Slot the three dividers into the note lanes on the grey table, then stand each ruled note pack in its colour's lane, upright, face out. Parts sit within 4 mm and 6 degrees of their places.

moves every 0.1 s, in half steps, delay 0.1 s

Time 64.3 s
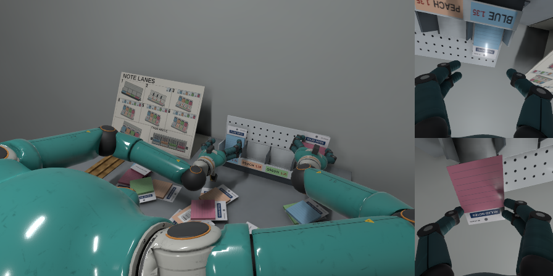C533 R587631436540515590411485542069t500455645i512542647m488541647e576595317 L517642453543509590410513542082t500550645i512451647m488451647e423621427

R515518535
R508512517501502498500
hold
hold
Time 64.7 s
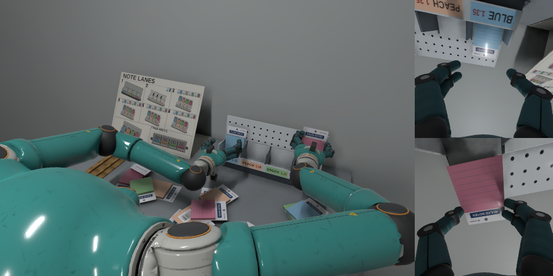C533 R590634443542511590411487543069t500455645i512542646m488541647e575598322 L517642453543509590410513542082t500550645i512451647m488451647e423621427

hold
hold
hold
R501518503
R503536508499500497500
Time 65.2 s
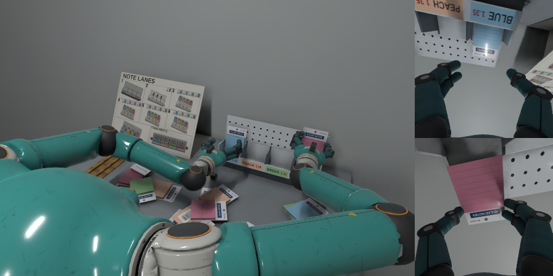C533 R590635443542511590411487543069t500455645i512542646m488541647e575598323 L517642453543509590410513542082t500550645i512451647m488451647e423621427

R503552508
R502558505500500500500
R499554502
R500542500e495522511
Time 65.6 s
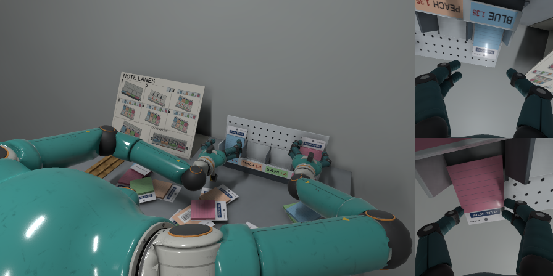C533 R591646444542511590411488543069t500455645i512542646m488541647e574605325 L517642453543509590410513542082t500550645i512451647m488451647e423621427

R500528500
R500516500
R500506500
hold
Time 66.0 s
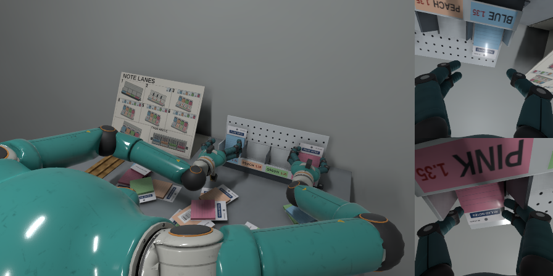C533 R591651444542511590411488543069t500455645i512542646m488541647e574609327 L517642453543509590410513542082t500550645i512451647m488451647e423621427

hold
Rt500509500i500493500m500492500
Rt500502500i500497500m500502500
Rt500498500i500499500m500509501
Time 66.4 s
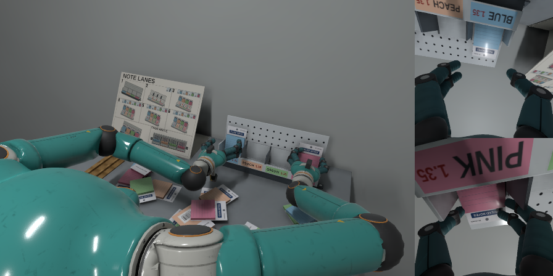C533 R591651444542511590411488543065t500457645i512544647m488533646e573609327 L517642453543509590410513542082t500550645i512451647m488451647e423621427

Rt500496500i500501500m500510501
Rt500495500i500502500m500509500
Rt500495500i500503500m500507500
Ri500504500m500507500
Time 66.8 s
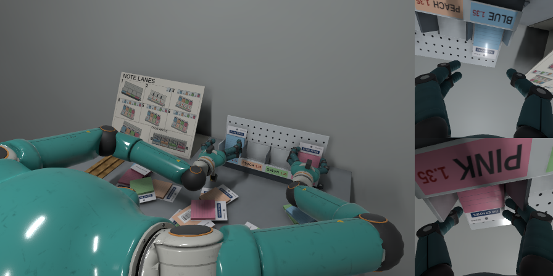C533 R591652444542511590411488543075t500452645i512546647m488543647e573609327 L517642453543509590410513542082t500550645i512451647m488451647e423621427

Ri500503500
hold
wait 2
R498498495 L498500504
R494494484501498503500 L493500512
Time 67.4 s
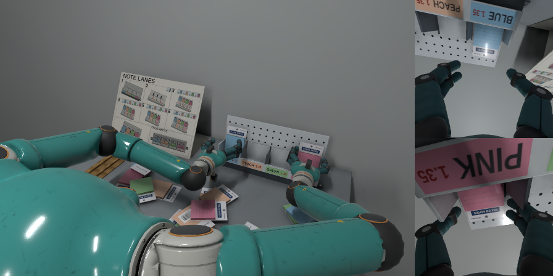C533 R591651444542511590411488543082t500450645i512549647m488549647e574609326 L517642453543509590410513542082t500550645i512451647m488451647e423621427

R481486463500496509500 L486496531491502507500
R463478445501498518500 L481492549478504515500
R439476434500504539500 L471490553464502522500
R415480435499512563500e508454457 L462494542451500529500
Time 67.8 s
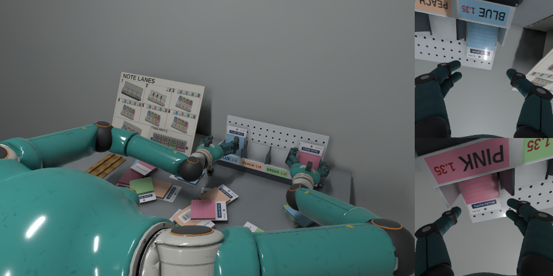C533 R586648437540514591411481542082t500450645i512549647m488549647e575605319 L514641459544518588410511543082t500550645i512451647m488451647e418618431

R397484440494520574500e505450478 L461492516439500530500
R387490444486522577500 L463496490435498529500
R381496448478524576500 L469500482444496524500
R376496453470524570500 L475498483458496517500e498472504
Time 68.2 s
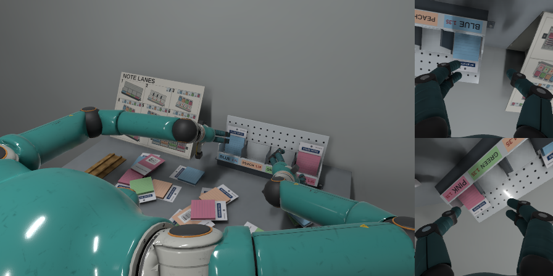C533 R565646423538538584438443554082t500449645i512549647m488549647e577595314 L505642463535561572408508538082t500550645i512451647m488451647e412608436

R377502458463520560500 L482502490476498509500
R376506459456520555500 L489502500489498504500
R379512463448520549500
R378516465439520545500e473488604
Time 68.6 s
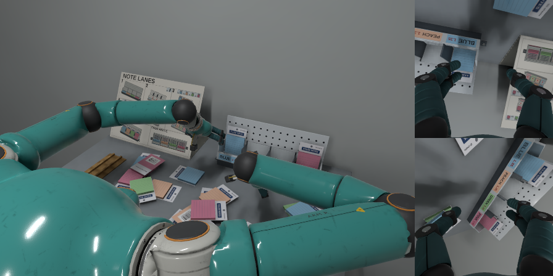C533 R538647412525573563478441577082t500449645i512549647m488549647e575591323 L501642461528577558406508534082t500550645i512451647m488451647e411605436

R385526470433520539500e462496612
R394534474433520534500
R423544482446518524500
R456550490463512515500
